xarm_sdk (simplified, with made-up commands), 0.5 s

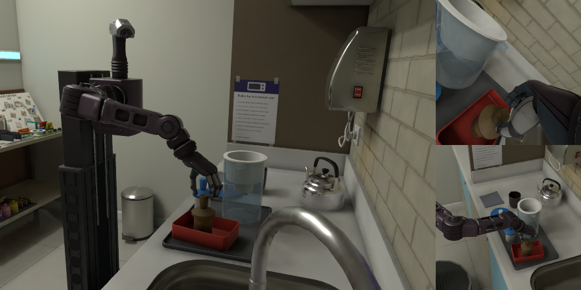R 540 -423 1019, 0 0 -100, 100 0 0, 38, tips 12 14 105, 18 64 105, 3 65 105, -10 65 103, -24 66 92. Camera 773 -1251 1360, -23 94 -23, 97 25 4
arm.set_servo_cartesian([539.7, -423.1, 1019.4, -180.0, -0.1, 90.0])
arm.set_gripper_position(402)
arm.move_thumb(12.4, 13.9, 104.5)
arm.move_index(17.6, 64.4, 105.4)
arm.move_middle(2.9, 64.8, 105.3)
arm.move_ring(-10.5, 65.2, 102.5)
arm.move_little(-23.5, 66.2, 91.9)

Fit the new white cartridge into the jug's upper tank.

arm.set_servo_cartesian([521.6, -367.5, 1104.1, -180.1, -0.2, 90.5])
arm.set_gripper_position(406)
arm.move_thumb(12.3, 14.0, 104.5)
arm.move_index(17.7, 64.2, 105.4)
arm.move_middle(2.9, 64.9, 105.2)
arm.move_ring(-10.5, 65.3, 102.5)
arm.move_little(-23.4, 66.4, 91.9)
